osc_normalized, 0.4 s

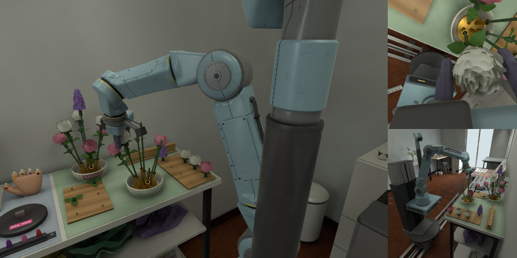R 520 179 227, 25 -9 -96, 63 -74 23, 53. Base. Camera -179 392 534, 76 -55 -35, -59 -81 0

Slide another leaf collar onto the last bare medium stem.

[-0.007, 0.005, 0.015, 0.000, 0.000, 0.000, -0.71, 0.000, 0.000, 0.000]
